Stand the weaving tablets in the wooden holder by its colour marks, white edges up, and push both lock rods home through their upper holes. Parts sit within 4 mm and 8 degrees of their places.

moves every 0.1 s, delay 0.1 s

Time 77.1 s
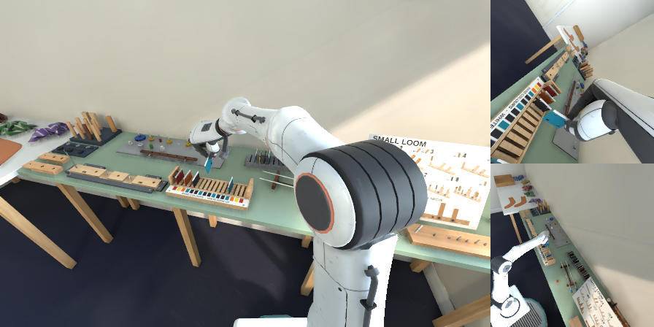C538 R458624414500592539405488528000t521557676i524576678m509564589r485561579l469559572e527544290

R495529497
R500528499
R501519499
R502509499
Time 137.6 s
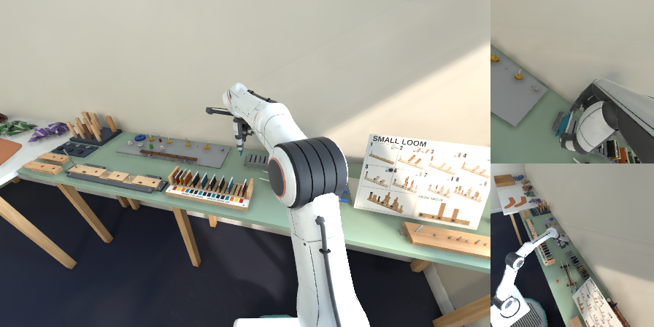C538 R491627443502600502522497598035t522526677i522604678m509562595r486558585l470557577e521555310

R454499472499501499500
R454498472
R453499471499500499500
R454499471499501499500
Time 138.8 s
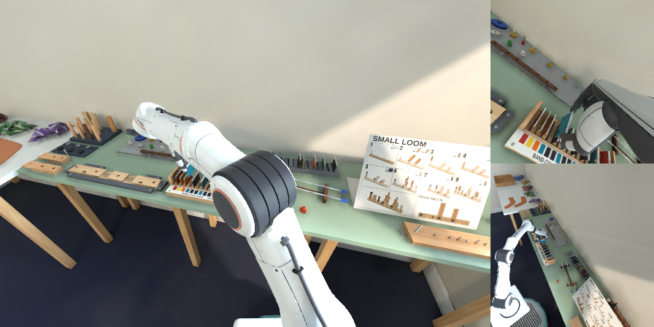C538 R440634413506600500525498597035t522526677i522604678m509562594r486559584l469557576e501557302

R500524498
R501512499
hold
hold
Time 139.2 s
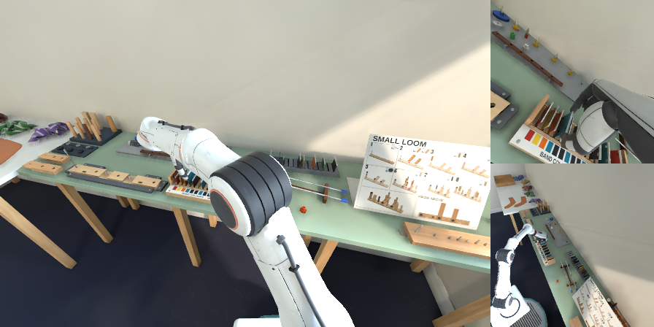C538 R440641413506600500525499597035t522526677i522604678m509562594r486559584l469557576e501558303

hold
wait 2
R501501499
R501504500
R501508500501499500500
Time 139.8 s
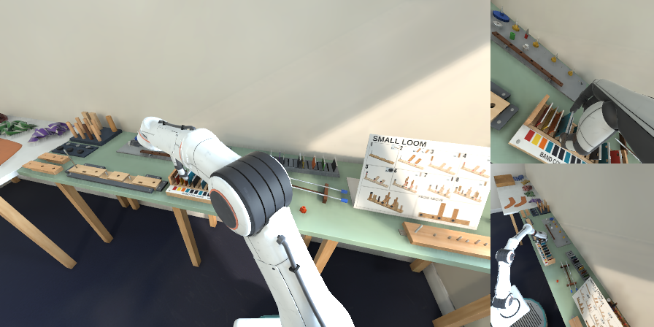C538 R440642413506600500525499597035t522526677i522604678m509562594r486559584l469557576e501558303

R501511499
R501511499500500500500
R501509499
hold
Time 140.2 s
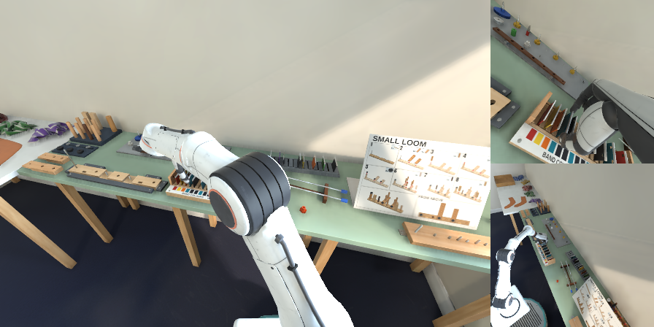C538 R440647413506600500525498597035t522526677i522604678m509562594r486559584l469557576e500559304

R501500499
hold
hold
Rt500505499i500495499
Rt500502500i500498500
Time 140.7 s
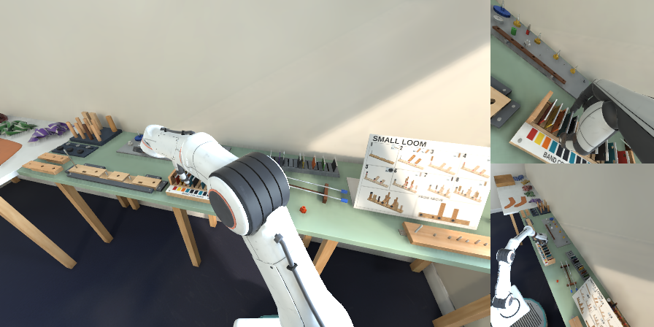C538 R440648413506600500524498597035t522526676i521604678m509562594r486559584l469557576e500559304

Rt500499500i500501500
Rt500499500
Rt500498500i500502500
Rt500497500i500502500
Rt500495500i500507500m500500502r500499502l500500501
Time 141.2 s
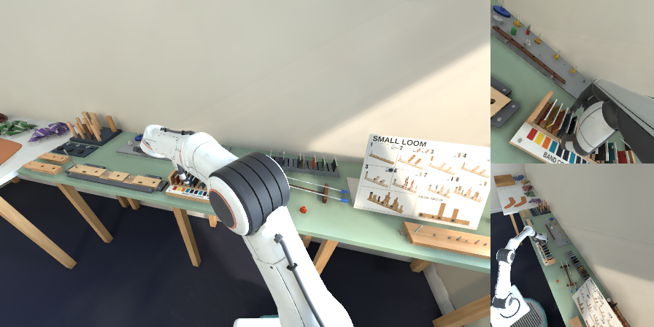C538 R440648413506600500524498597039t521524677i521606678m509562594r486559584l469557576e500559304

Rt500491500i500511500m500500506r500499503l500499502
Rt500494500i500509500m500500508r500501505
Rm500500507r500501505l500500502
Rm500500505l501500502
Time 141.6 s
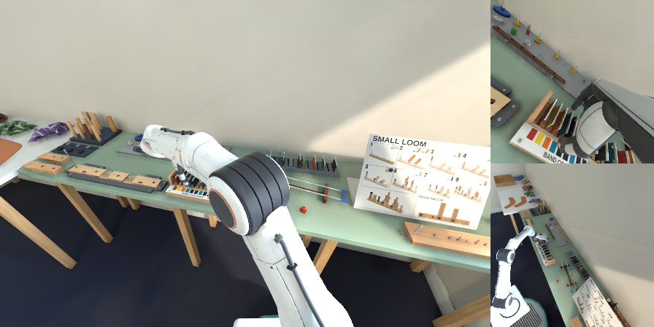C538 R440648413506600500524498597051t521517677i521616678m509562602r486560588l469557578e500559304

Rr499500503l501500502
Rr500499502l500500502
Rr500499502l500500502
R501498499l500500502
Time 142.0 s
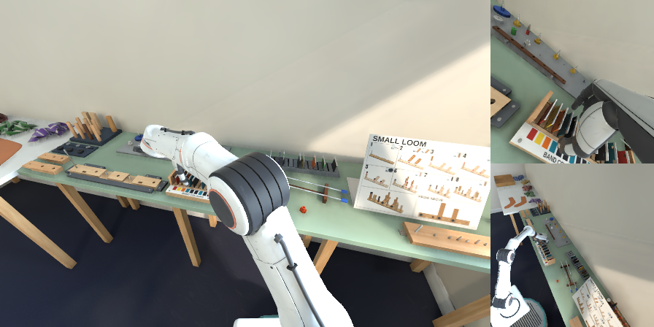C538 R440648413506600500524498597052t521516677i521616678m509562605r486559592l469557581e500559304

R501497499r500499502l501500502
R501495499l501500502
R501487499r500499501
R501477499l500499502
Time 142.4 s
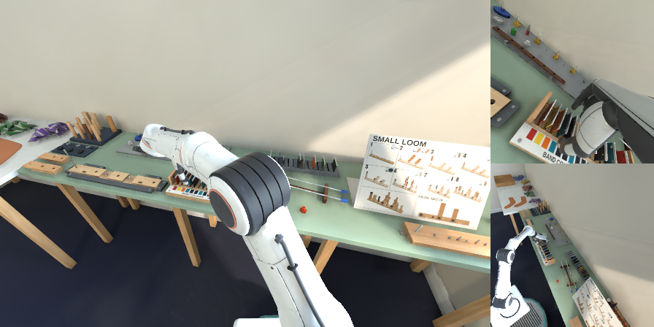C538 R440645413506600500524498597052t521516677i521616678m509562605r486558594l470556583e501558303

R504472500
R511473502
R524482507l501500500
R536491511500500501500
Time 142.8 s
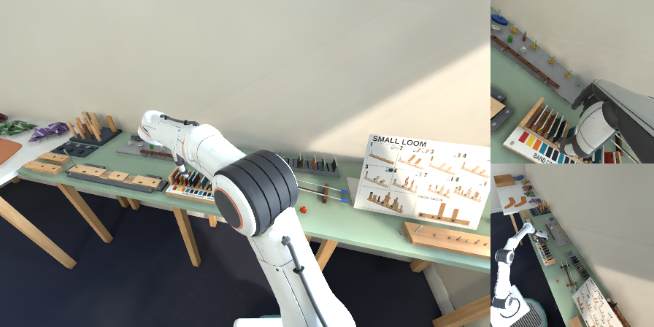C538 R445635415506600501524498597052t521516677i521616678m509562605r486557594l469556585e504556302

R545497514500499501500
R550498516
R552498516501500501500
R552498516501500501500
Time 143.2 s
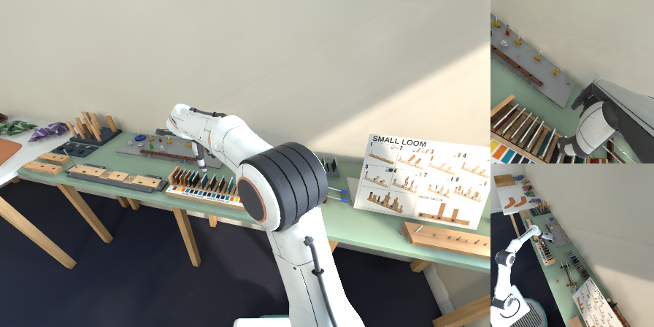C538 R466635422504600501523498597052t521516677i521616678m509562605r486557594l470556584e513551301

R551499516
R552499516500499501500
R552499516
R552498516
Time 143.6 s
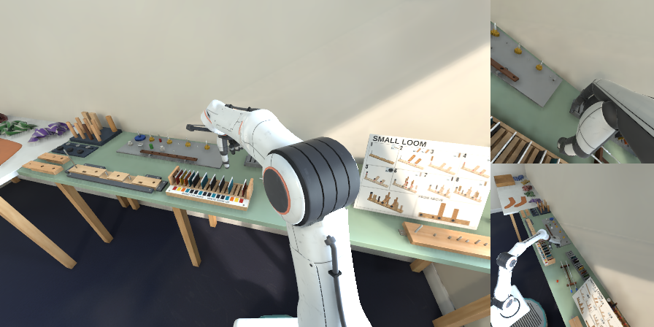C538 R488634429503600501522499598052t521516677i521616678m509562605r486557594l470556584e522549301

R552499516501500500500
R551499516
R552499516501500501500
R551499516
